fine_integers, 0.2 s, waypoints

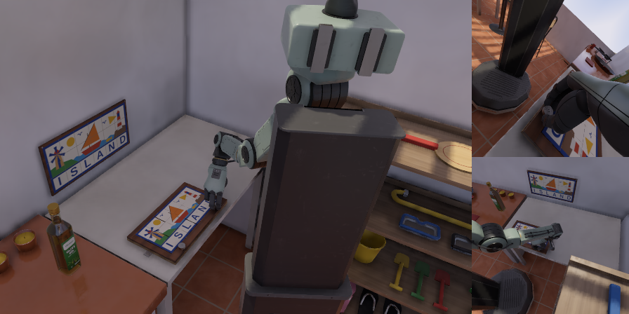R 452 202 44, 0 0 -100, -97 25 0, 18, tips 19 37 148, 31 75 149, 8 74 149, -14 48 77. Base. Camera -720 222 1145, 81 -5 -59, -1 -100 8
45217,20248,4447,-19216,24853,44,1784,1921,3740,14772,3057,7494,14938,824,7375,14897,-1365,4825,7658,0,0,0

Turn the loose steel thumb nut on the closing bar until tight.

45145,20192,4436,-15569,27283,43,285,2088,4685,14537,2960,6964,14786,814,6927,14725,-1366,4823,7444,14,0,-5
